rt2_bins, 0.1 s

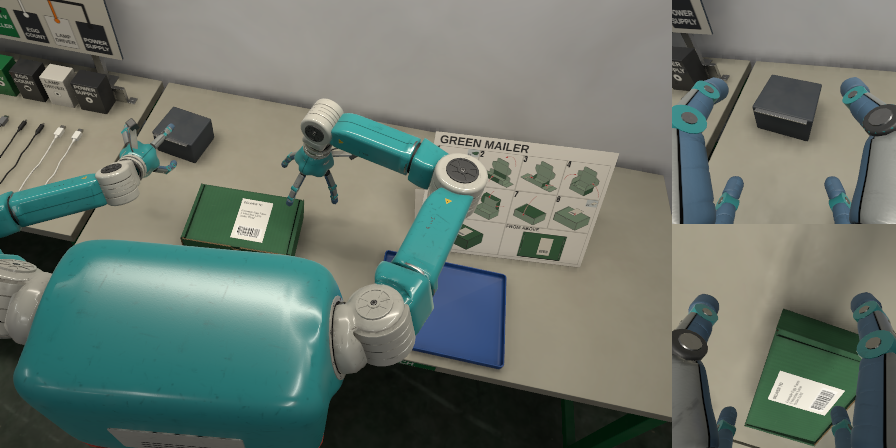R 484 -134 1024, 9 11 -99, -85 53 -2, 126, tips 0 -71 123, 72 0 123, 0 72 123, -73 0 123. L 544 243 1033, 91 1 -42, 31 -71 64, 114, tips 0 64 124, 63 0 124, 0 -63 124, -63 0 124. Base. Camera -297 -189 1983, 57 -1 -82, 7 -100 6

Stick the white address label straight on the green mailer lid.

0 125 112 129 131 130 140 0 128 128 128 128 128 128 128 128 128 128 128 128 128 128 128 128 128 128 0 128 128 128 128 128 128 128 128 128 128 128 128 128 128 128
